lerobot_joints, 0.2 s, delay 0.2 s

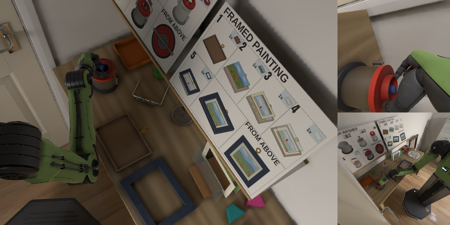R joints 6 14 103 -56 -41, 565 -299 106, 36 -60 -72, 86 51 0, 33, tips 14 14 124, 14 80 125, 7 44 68, -10 41 60. Torso joints 772. Base. Camera -236 -430 1257, 46 -9 -88, -7 -100 6
{"j1.pos": 6.0, "j2.pos": 14.4, "j3.pos": 103.3, "j4.pos": -55.8, "j5.pos": -40.6, "grip.pos": 35, "thumb_x.pos": 14.2, "thumb_y.pos": 13.5, "thumb_z.pos": 124.4, "index_x.pos": 14.4, "index_y.pos": 79.8, "index_z.pos": 125.2, "middle_x.pos": 6.6, "middle_y.pos": 43.7, "middle_z.pos": 67.5, "ring_x.pos": -10.2, "ring_y.pos": 40.6, "ring_z.pos": 59.6, "t1.pos": 772.3, "forward.pos": 0.0, "left.pos": 0.0, "turn_left.pos": 0.0}

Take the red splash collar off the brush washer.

{"j1.pos": 7.4, "j2.pos": 14.9, "j3.pos": 107.0, "j4.pos": -61.1, "j5.pos": -40.2, "grip.pos": 19, "thumb_x.pos": 16.8, "thumb_y.pos": 37.1, "thumb_z.pos": 120.3, "index_x.pos": 17.1, "index_y.pos": 54.9, "index_z.pos": 120.4, "middle_x.pos": 6.6, "middle_y.pos": 43.7, "middle_z.pos": 63.9, "ring_x.pos": -10.2, "ring_y.pos": 41.6, "ring_z.pos": 57.6, "t1.pos": 772.3, "forward.pos": 0.0, "left.pos": 0.0, "turn_left.pos": 0.0}
